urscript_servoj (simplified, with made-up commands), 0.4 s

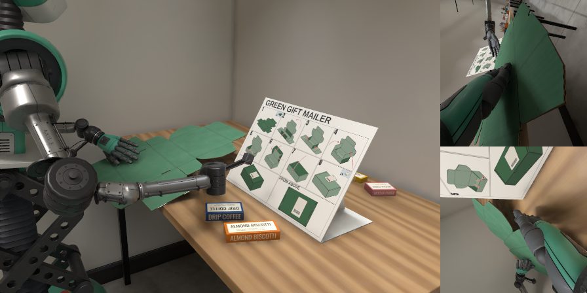R joints 11 47 -7 84 128 -69 64, 491 -244 904, 7 92 39, 46 31 -83, 28, tips 55 104 74, 26 141 100, 4 153 102, -18 145 97, -40 121 88. L joints -26 28 -1 124 77 -39 -108, 374 146 761, 69 -15 -71, -6 96 -26, 27, tips 52 -106 72, 25 -143 98, 5 -153 102, -17 -144 98, -40 -123 86. Torso joints 239. Base. Camera 10 -1130 1265, 49 81 -32, 85 -52 1
right: servoj([0.1985, 0.8262, -0.1246, 1.4693, 2.2324, -1.1994, 1.1223])
right: rq_move(180)
right: set_thumb([0.055, 0.104, 0.074])
right: set_index([0.026, 0.141, 0.100])
right: set_middle([0.004, 0.153, 0.102])
right: set_ring([-0.018, 0.145, 0.097])
right: set_little([-0.040, 0.121, 0.088])
left: servoj([-0.4623, 0.4870, -0.0162, 2.1676, 1.3353, -0.6768, -1.8896])
left: rq_move(184)
left: set_thumb([0.052, -0.106, 0.072])
left: set_index([0.025, -0.143, 0.098])
left: set_middle([0.005, -0.153, 0.102])
left: set_ring([-0.017, -0.144, 0.098])
left: set_little([-0.040, -0.123, 0.086])
set_torso([0.239])
set_base([0.000, 0.000, 0.0000])

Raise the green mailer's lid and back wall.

right: servoj([0.4424, 0.6260, -0.2750, 1.1940, 2.2504, -1.4515, 1.0141])
right: rq_move(181)
right: set_thumb([0.056, 0.104, 0.074])
right: set_index([0.027, 0.144, 0.095])
right: set_middle([0.005, 0.153, 0.102])
right: set_little([-0.040, 0.123, 0.085])
left: servoj([-0.4828, 0.4755, -0.0250, 2.1583, 1.3645, -0.6210, -2.0017])
left: rq_move(170)
left: set_thumb([0.058, -0.102, 0.077])
left: set_index([0.028, -0.145, 0.094])
left: set_ring([-0.018, -0.145, 0.097])
left: set_little([-0.040, -0.123, 0.085])
set_base([0.000, 0.000, -0.0001])
